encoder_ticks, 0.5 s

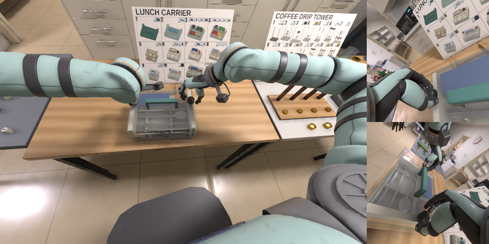R joints 70 77 -57 125 93 -60 34, 474 -161 127, 0 0 -100, 64 77 0, 36, tips 12 15 104, 18 64 105, 3 63 105. L joints 105 41 -88 111 93 -109 149, 516 41 124, 0 1 -100, -95 -31 -1, 19, tips 13 -24 104, 18 -55 105, 3 -56 105. Torso joints 170. Base. Camera 181 -24 508, 47 -19 -86, -28 -96 6
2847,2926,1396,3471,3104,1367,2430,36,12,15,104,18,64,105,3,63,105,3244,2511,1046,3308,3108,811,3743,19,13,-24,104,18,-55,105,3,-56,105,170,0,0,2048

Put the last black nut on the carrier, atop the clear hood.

2847,2927,1397,3472,3105,1368,2429,36,12,15,104,18,63,105,3,64,105,3124,2618,1155,3371,2930,1061,3241,3,14,-40,99,18,-46,103,4,-50,103,170,0,0,2048
